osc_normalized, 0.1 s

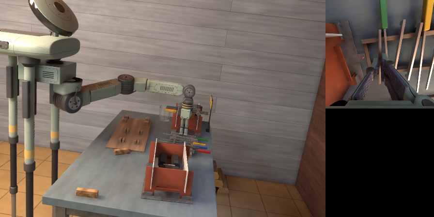R 808 321 43, 0 0 -100, -14 -99 0, 6. Base. Camera 815 -1494 659, -8 96 -26, 99 11 11

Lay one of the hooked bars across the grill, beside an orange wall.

[0.000, -0.002, 0.014, 0.000, 0.000, 0.000, 1.00, 0.000, 0.000, 0.000]
